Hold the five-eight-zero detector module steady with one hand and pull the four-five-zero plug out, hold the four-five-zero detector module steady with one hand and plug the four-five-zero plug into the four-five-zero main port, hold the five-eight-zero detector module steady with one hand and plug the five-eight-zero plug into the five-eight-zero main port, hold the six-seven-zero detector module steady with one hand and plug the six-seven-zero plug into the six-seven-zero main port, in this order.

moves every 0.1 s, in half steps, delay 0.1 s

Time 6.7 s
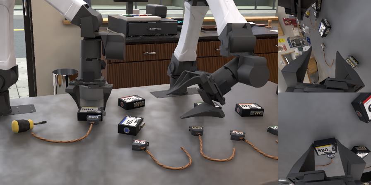C519 R467593478497598483599506512070 L524580458421551466556582492075

R460492492503458499500
R453492489503444499500
R450492485503438499500
R449494483503436499500 L493504497497506497500
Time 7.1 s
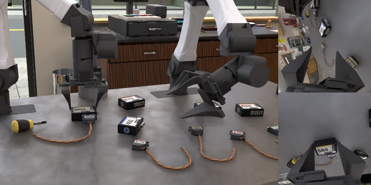C519 R458592477500599485591506541070 L524580458421551466556582493075

R452496484501440498500 L483504495492514492500
R462498486501450498500 L467502490486528487500
R472500490501460498500 L454502485477542484500
R485498494501476498500 L440504477469554480500
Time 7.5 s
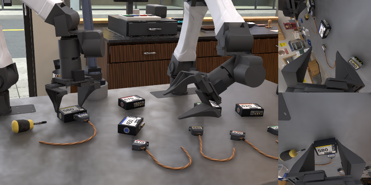C519 R449592474504599487570506571070 L520580456420553472559578480075

R495498496500488496510 L432506471466562479500
L426506469463564480500
R503498499497498497500 L424508465462566482500
R499498502493498495500 L421508466462568486500
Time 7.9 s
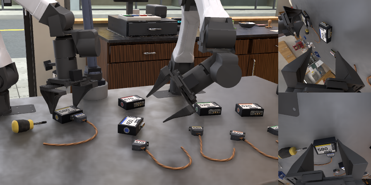C519 R448592473507599487564505576075 L507581451420559490552561441075

R499498502491500492500 L418510467463570489500
R498496504485500485500 L418512474463570489500
R497496503478500480500 L416512482463570491500
R497496503472498473500 L417512495466570494500
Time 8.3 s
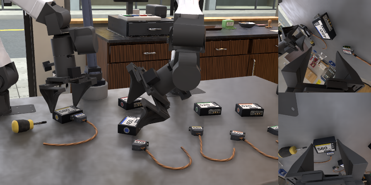C519 R448592474514597480564507576075 L491582445425565510521539410075

R500496500469500470500 L417512506467572497493
R501496498469500470500 L420512520468572499500
R501496498469500470500 L420512535467572501483
R501496498469500470500 L423510552468570504500
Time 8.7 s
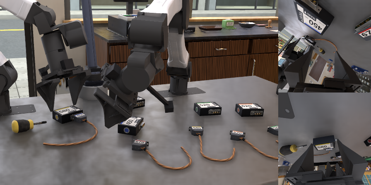C519 R448591474532587462565509576075 L476584446434570528477517404057

R502496496471500470500 L429508565470568505494
R504498495476500475500 L438508574473562506500
R504500495483502480500 L450506577478554506500
R503502493488502486500 L464502565482540506500
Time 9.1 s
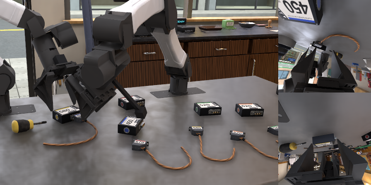C519 R449590473547572449566510575075 L463586459446574540439499421050

R502502490492502492500 L475498548485528504500
R501502492 L484498528490516502500
L493498512495508502500
R499502497
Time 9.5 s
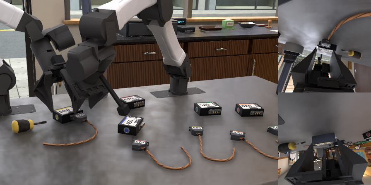C519 R450590472550568446567510574075 L458587467452576543427492432050

hold
hold
R501500498500502500460
R501500498500502500460
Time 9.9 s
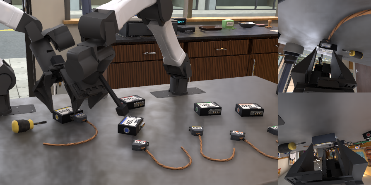C519 R450591472550568446567510574070 L458587467452576544427493432050

R501500498500500500460
R501500498500500500490
R501500498500500500490
R501500498498500499490
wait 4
L495504502
R499502497500500500510 L491516505498500504500
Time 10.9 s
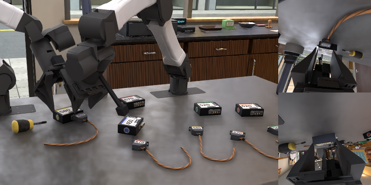C519 R450591472550568446567510574069 L458587467452576544427492433050

R500502500 L491526505499500502500
R502502501502500501500 L494532504
R503504499502502501500 L495526502
R503506499502502501500 L499524502503500499500
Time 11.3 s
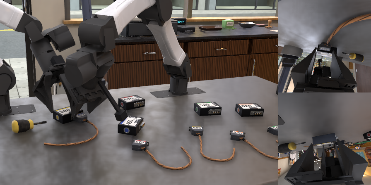C519 R450591472549568446567510574075 L457592468451576543427491433050

R503506499
R503506499502502501500 L498514506
R500506500
hold
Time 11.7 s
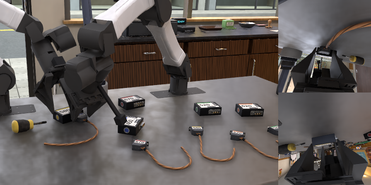C519 R450592472549569446568509573075 L457593468451576544427492433050

hold
R500502500500500500460 L501506503502500501460
R500502500500500500460 L501506503502500501460
R500502500500502500460 L498506506503500499466
